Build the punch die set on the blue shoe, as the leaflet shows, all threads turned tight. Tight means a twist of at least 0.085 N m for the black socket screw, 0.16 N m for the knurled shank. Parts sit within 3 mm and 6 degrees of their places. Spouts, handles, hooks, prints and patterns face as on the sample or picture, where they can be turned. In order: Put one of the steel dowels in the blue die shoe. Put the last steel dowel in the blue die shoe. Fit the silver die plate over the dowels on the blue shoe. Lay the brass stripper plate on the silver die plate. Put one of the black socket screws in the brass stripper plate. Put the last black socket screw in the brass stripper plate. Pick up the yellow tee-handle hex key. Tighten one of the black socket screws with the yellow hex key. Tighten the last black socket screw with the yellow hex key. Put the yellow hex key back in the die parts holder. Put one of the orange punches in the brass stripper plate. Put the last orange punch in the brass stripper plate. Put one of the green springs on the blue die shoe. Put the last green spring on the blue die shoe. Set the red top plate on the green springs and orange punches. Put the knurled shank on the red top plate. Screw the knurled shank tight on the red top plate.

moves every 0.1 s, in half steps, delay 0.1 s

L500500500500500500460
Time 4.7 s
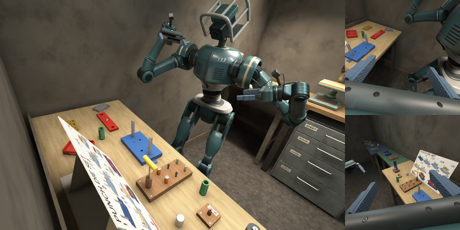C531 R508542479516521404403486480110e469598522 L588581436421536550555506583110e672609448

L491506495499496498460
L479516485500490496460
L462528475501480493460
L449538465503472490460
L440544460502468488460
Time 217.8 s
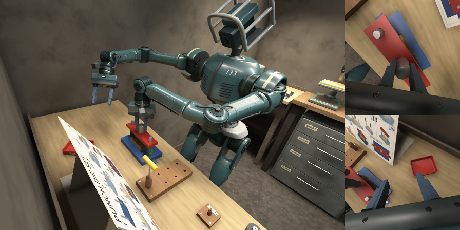C531 R435606425500578438400500500058e464569528 L480629417500600501403500523027e546584382

L499500498498612501500
L499500498498612501500
L499500498498610501500e498498501
L499500498498610501500
L499500498498612501500
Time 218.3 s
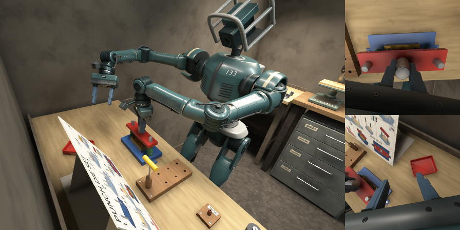C531 R435606425500578438400500500058e464569528 L480629417500600501469499595027e546581381

L499500498498612501500
L499500498498612501500
L499500498498612501500
L499500498496612502500
L500500500496612502500
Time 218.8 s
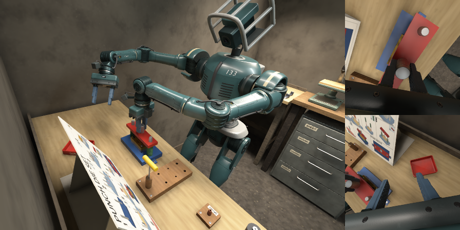C531 R435606425500578438400500500058e464569528 L480629417500600501566499575027e546579381

L500500500498612501500
L497500499498612501500
L497500499498612501500
L500500500498612501500
L500500500498612501500
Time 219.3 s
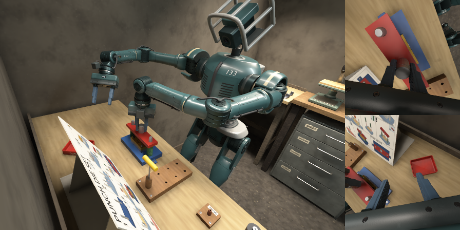C531 R435606425500578438400500500058e464569528 L480629417500600500598500482027e546577380

L500500500500612500500
L500500500500612500500
L500500500500612500500
L500500500500612500500
L500500500500612500500
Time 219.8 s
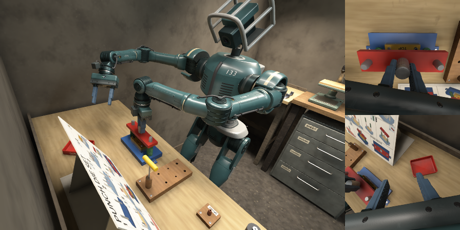C531 R435606425500578438400500500058e464569528 L480629417500600500535500406027e546575380

L500500500498604501500
L500500500498566501500
L500500500500526500500
hold
hold
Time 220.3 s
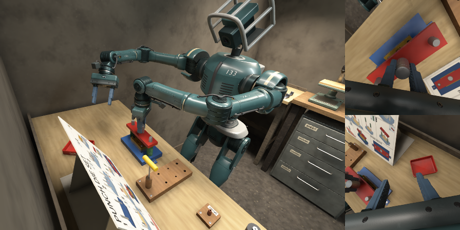C531 R435606425500578438400500500058e464569528 L480629417500600501476501403027e546574380

L500500500500454500510e499510503
L500500500500408500508
L500500500501390502500
L500500500500388500500
L500500500500388500500
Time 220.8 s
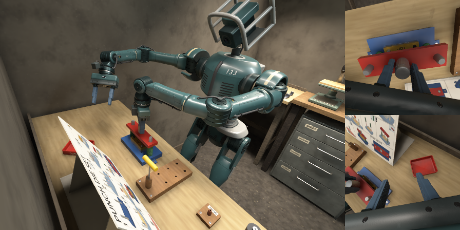C531 R435606425500578438400500500058e464569528 L480629417499600500547500412035e546576380

L500500500500388500500
L500500500501388502500
L500500500503388501500
L500500500503388501500
L499500498500388500500
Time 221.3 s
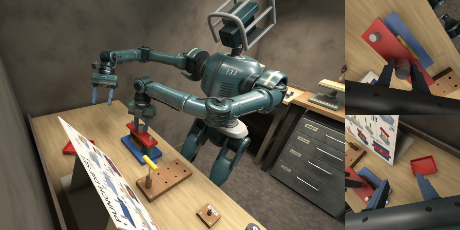C531 R435606425500578438400500500058e464569528 L480629417500600500600500495035e546577380

L500500500500388500500
L500500500500388500500e503514501
L502500499501388502500
R500500500 L500500500501390502500
L500500500502388499500
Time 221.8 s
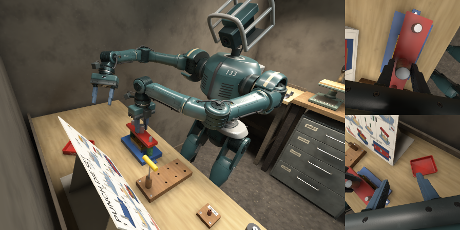C531 R435606425500578438400500500058e464570528 L480629417500600500564500577035e546579381

L501500502502388499500
L500500500500388500500
L500500500500388500500
L500500500501388502500
L500500500501390502500e501514502
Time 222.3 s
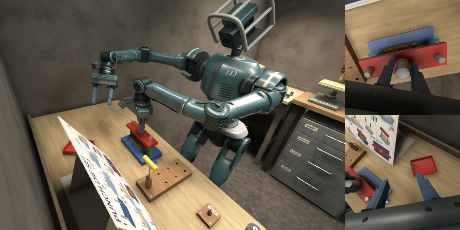C531 R435606425500578438400500500058e464569528 L480629417500600500467500594035e546580381

L500500500500390500500
L501500502502388499500
L500502500502388499500
L500502500500388500500
L500500500500388500500
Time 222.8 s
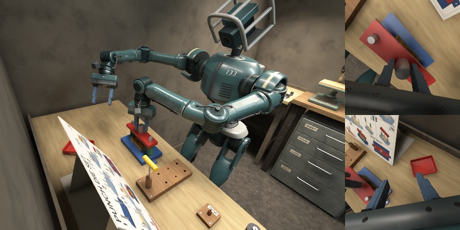C531 R435606425500578438400500500058e464569528 L480629417500600501401500510035e546584382

L500500500501388502500e499520507
L500500500501388502500
L501500502500404500466
L500500500500480500500
L500500500500562500500
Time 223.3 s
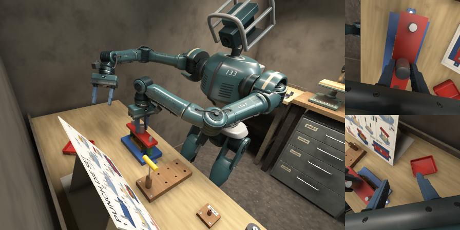C531 R435606425500578438400500500058e464569528 L480629417499600500424500435028e546588383

L500500500499604498500
L500500500499612498500
L500500500500612500500
L500500500500612500500
L500500500498612501500
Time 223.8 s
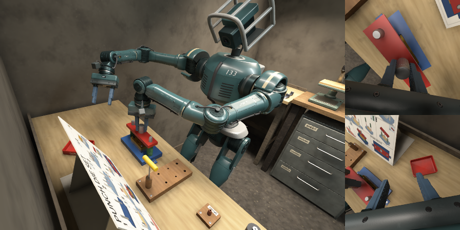C531 R435606425500578438400500500058e464569528 L480629417500600501406500533027e546584382

L499500498498612501500
L499500498498612501500
L499500498498612501500
L499500498497610499500
L499500498497612499500
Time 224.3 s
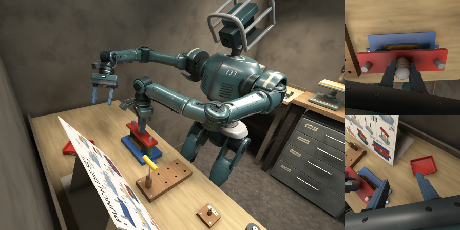C531 R435606425500578438400500500058e464569528 L480629417500600501470499595027e546581381

L499500498498612501500
L499500498498612501500e498498501
L499500498498612501500
L500500500498612501500
L500500500498612501500
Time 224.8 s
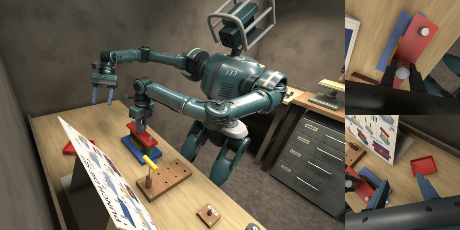C531 R435606425500578438400500500058e464569528 L480629417500600501566499575027e546579381

L500500500498612501500
L499500498498612501500
L499500498498612501500
L499500498498612501500
L500500500498612501500
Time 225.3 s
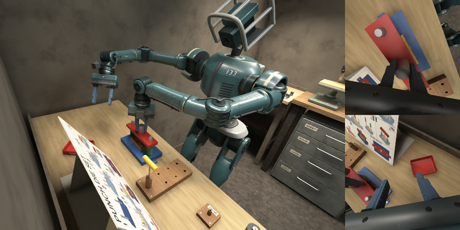C531 R435606425500578438400500500058e464569528 L480629417500600500598500482027e546577380

L500500500498612501500
L500498500500612500500
L500498500500612500500
L500498500500612500500
L500498500498612501500
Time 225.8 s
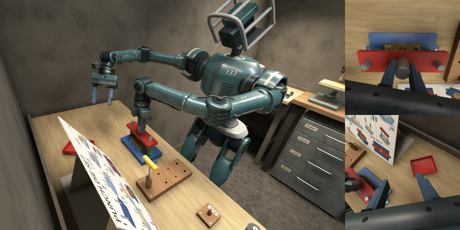C531 R435607425500578438400500500058e464569528 L480629417500600500535501406027e546575380

L500498500498604501500
L500498500500566500500
hold
L500498500498504501500
hold
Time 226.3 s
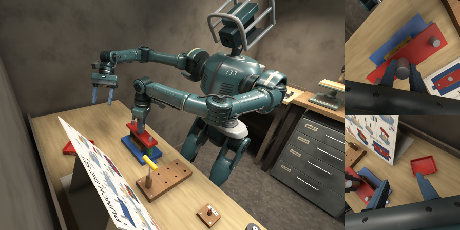C531 R435606425500578438400500500058e464569528 L480629417499600501476501403027e546574380

L500498500500492500510
L500498500500454500507e502506499
L500500500500414500500
L500502500500394500500
L500500500500388500500
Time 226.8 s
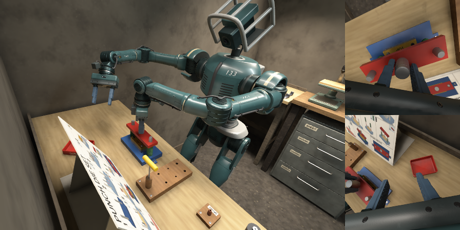C531 R435606425500578438400500500058e464570528 L480629417499600501518501402034e546575380

L500500500500388500500
L500500500500388500500
L500500500501388502500e502510499
L500500500501388502500
L502502499503388501500
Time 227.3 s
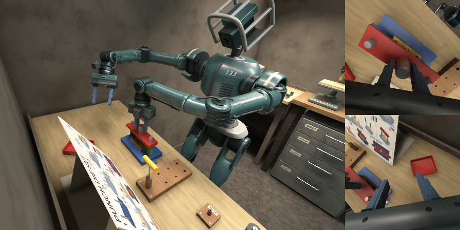C531 R435606425500578438400500500058e464570528 L480629417499600500594501465034e546576380

L500502500502388499500
L499500498500388500500
L500498500500390500500
L500500500501388502500
L500500500501388502500e501514502
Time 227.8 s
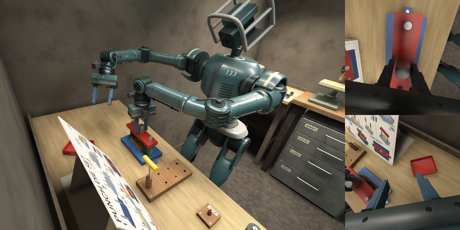C531 R435606425500578438400500500058e464570528 L480629417500600500572500570034e546578381

L500500500502388499500
L501502502502388499500
L500500500500388500500
L500500500500390500500
L500500500501388502500
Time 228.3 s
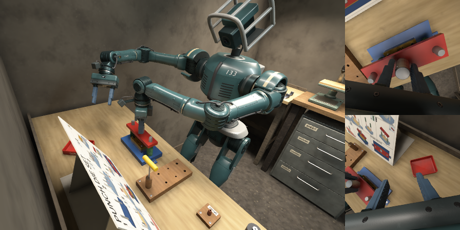C531 R435606425500578438400500500058e464569528 L480629417501600500477500597034e546580381

L500500500501388502500
L500500500500388500500
L500500500500388500500e500518506
L501500502502388499500
L501502502502390499500
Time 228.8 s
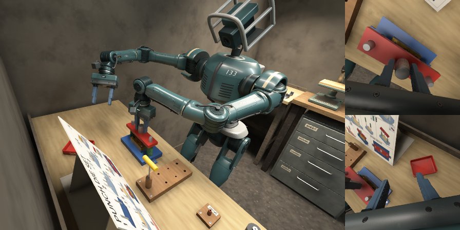C531 R435606425500578438400500500058e464569528 L480629417500600501408500540034e546583382

L500500500500390500500
L500500500500388500500
L500500500501388502500
L500500500500404500466
L499500498500480500500
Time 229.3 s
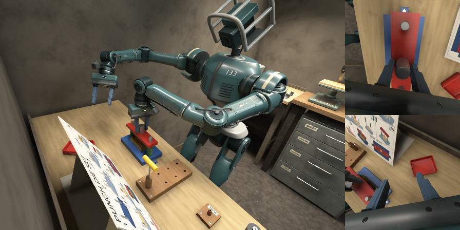C531 R435606425500578438400500500058e464569528 L480629417499600501418500443034e546586383

L500500500500562500500
L500500500500604500500
L500500500500612500500
L500500500498612501500
L500500500498612501500
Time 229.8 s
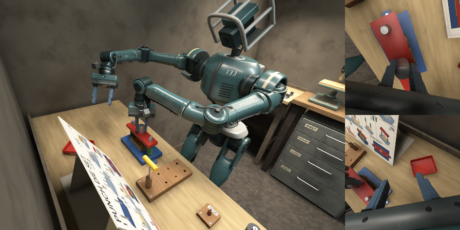C531 R435606425500578438400500500058e464569528 L480629417500600501400500503027e546585382

L500500500498612501500
L500500500497612499500
L500500500497612499500
L500500500498612501500e501496497
L500500500500612500500
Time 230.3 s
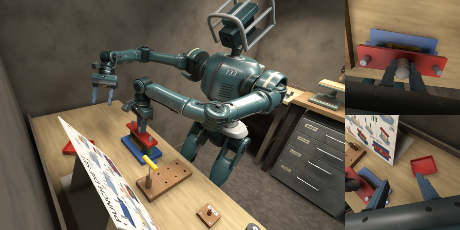C531 R435606425500578438400500500058e464569528 L480629417500600501451500587027e546581381

L500500500499612498500
L500500500497612499500
L500500500498612501500
L499500498498612501500
L499500498498610501500
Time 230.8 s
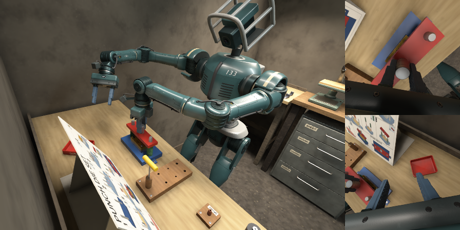C531 R435606425500578438400500500058e464569528 L480629417500600501550500587027e546579381

L499500498498612501500
L499500498498612501500
L499500498498612501500
L499500498498612501500
L499500498498612501500
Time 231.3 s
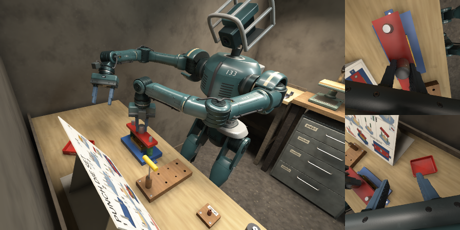C531 R435606425500578438400500500058e464569528 L480629417500600500600500502027e546577380

L499500498498612501500
L499500498498612501500
L499500498499612503500
L499500498499612503500
L499500498498612501500
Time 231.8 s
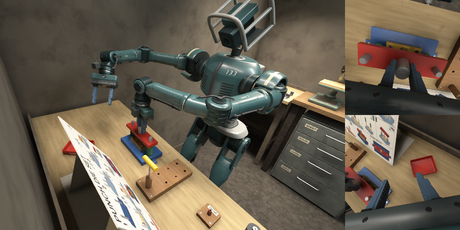C531 R435606425500578438400500500058e464569528 L480629417500600500553500415027e546575380

L499500498498612501500
L500500500498604501500e500504500
L500500500498566501500
hold
L500500500500504500500
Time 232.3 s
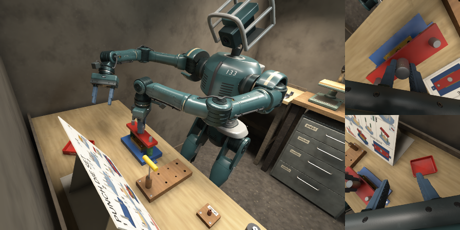C531 R435606425500578438400500500058e464569528 L480629417499600501476501403027e546575380

hold
hold
L500500500500456500510
L500500500500410500508
L500500500500390500500
L500500500500390500500
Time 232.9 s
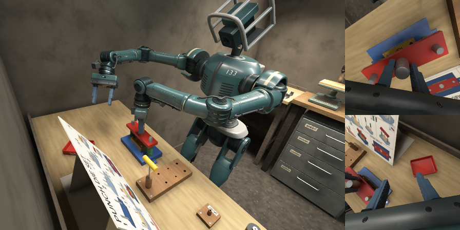C531 R435606425500578438400500500058e464569528 L480629417499600501507501400035e546575380

L500500500500390500500
L500500500503390501500
L500500500503390501500
L500500500500390500500
L500500500500388500500
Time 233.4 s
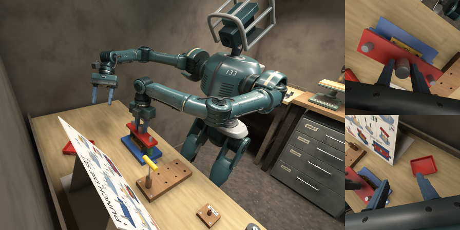C531 R435606425500578438400500500058e464569528 L480629417499600500588501453035e546576380

L500500500503388501500e500510500
L500500500503390501500
L500500500500390500500
L500500500500390500500
L500500500500388500500
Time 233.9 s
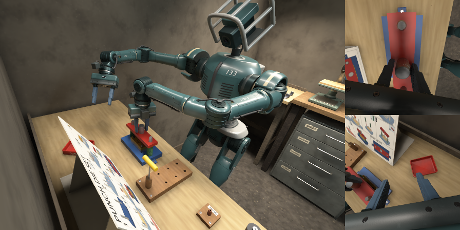C531 R435606425500578438400500500058e464569528 L480629417500600500586500551035e546578381

L500500500500390500500e500514504
L500500500501390502500
L500502500503390501500
L500500500502388499500
L500500500500388500500
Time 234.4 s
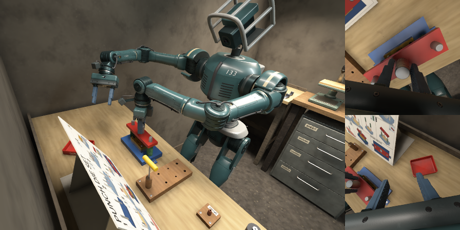C531 R435606425500578438400500500058e464569528 L480629417500600500502500600035e546580381

L500500500500404500466
L500500500500480500500
L500500500500562500500
L500500500498604501500
L500500500498612501500
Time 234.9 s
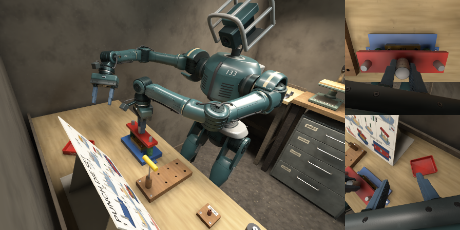C531 R435606425500578438400500500058e464569528 L480629417500600501464499593027e546581381

L500500500497612499500
L499500498497612499500
L499500498498612501500
L499500498498610501500
L499500498498610501500
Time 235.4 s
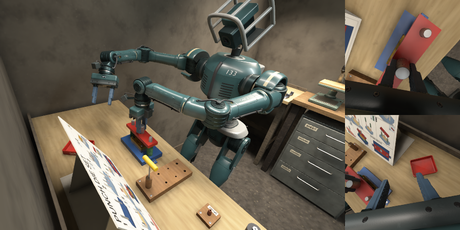C531 R435606425500578438400500500058e464569528 L480629417500600500562500579027e546578381

L499500498498612501500e498502501
L499500498498612501500
L499500498498612501500
L499500498498612501500
L499500498498612501500
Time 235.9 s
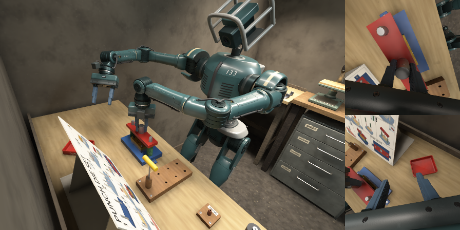C531 R435606425500578438400500500058e464569528 L480629417500600500598500478027e546577380

L499500498498612501500
L500500500498606501500
L501500502500568500500
hold
hold
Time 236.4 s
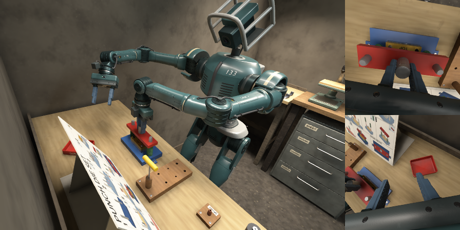C531 R435607425500578438400500500058e464569528 L479629417499600500554501416027e546576380

hold
hold
L501500502500528500500
L501500502500554500500
L503500501500566500500
L500500500500562500500
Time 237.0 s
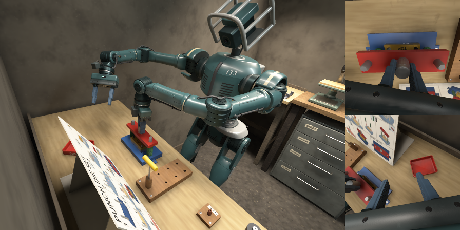C531 R435606425500578438400500500058e464569528 L480629417499600500536501407027e546575380

L499500498500540500500
L500500500500516500500
hold
hold
L500500500500502500510
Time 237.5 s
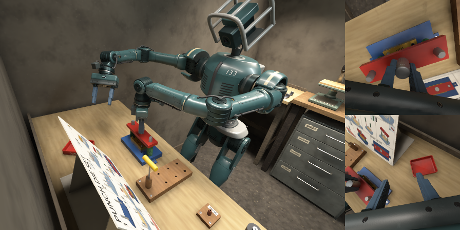C531 R435606425500578438400500500058e464569528 L480629417499600501508501400026e546575380

L500500500500502500509
hold
hold
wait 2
L500478500
L500454500
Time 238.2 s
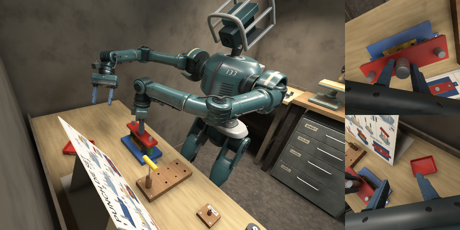C531 R435606425500578438400500500058e464569528 L480629417499600501507501400035e546575380

L503434501
L507428501500500504540
L520440502497500514540
L536464503497500525540
L545482503496500532534
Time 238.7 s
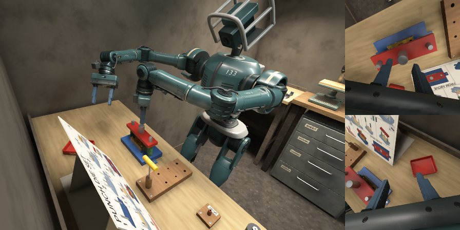C531 R435607425500578438400500500058e464569528 L481614417494600500507500400047e548567377

L549490504497500534500e549510441
L551494507497500534500
L548494506496502532500
L539494506497502525500
L526496505499500518500
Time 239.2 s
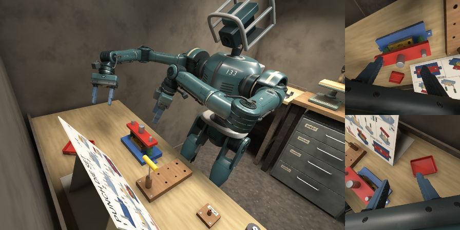C531 R435606425500578438400500500058e464569528 L494610418464593496508499400081e561568362

L512500504
L505502502501500502500
hold
L500500500
hold
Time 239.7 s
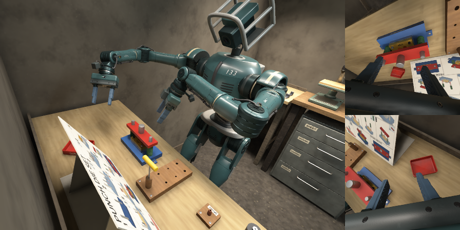C531 R435607425500578438400500500058e464569528 L498610419456590496508499400081e564569359

hold
hold
hold
hold
hold
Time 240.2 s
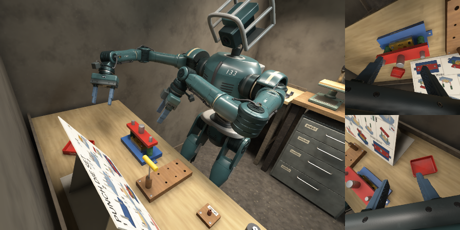C531 R435606425500578438400500500058e464569528 L498610419456590496508499400081e564569359

hold
hold
hold
hold
hold
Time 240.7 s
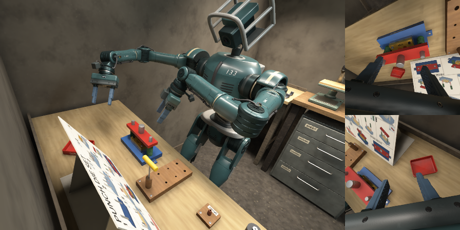C531 R435606425500578438400500500058e464569528 L498610419456590496508499400081e564569359

done
